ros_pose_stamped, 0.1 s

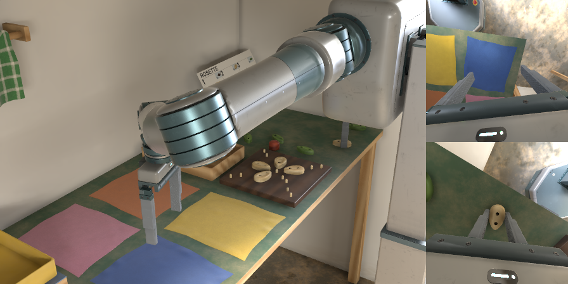R 293 -564 20, 0 0 -100, -34 94 0, 42. L 337 472 222, 0 0 -100, -27 96 0, 128. Base. Camera -330 1215 890, 52 -74 -43, -82 -57 -2
right_pose: {position: {x: 0.2930, y: -0.5635, z: 0.0199}, orientation: {x: -0.172, y: 0.985, z: 0.001, w: 0.000}}
right_gripper: {position: 0.0423}
left_pose: {position: {x: 0.3369, y: 0.4716, z: 0.2223}, orientation: {x: -0.134, y: 0.991, z: 0.000, w: 0.001}}
left_gripper: {position: 0.1280}
base: {forward: 0.0000, left: 0.0000, turn_left: 0.000}

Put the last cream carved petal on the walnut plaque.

right_pose: {position: {x: 0.2952, y: -0.5432, z: 0.0561}, orientation: {x: -0.146, y: 0.989, z: -0.002, w: 0.002}}
right_gripper: {position: 0.0324}
left_pose: {position: {x: 0.3365, y: 0.4718, z: 0.2224}, orientation: {x: -0.134, y: 0.991, z: -0.001, w: 0.001}}
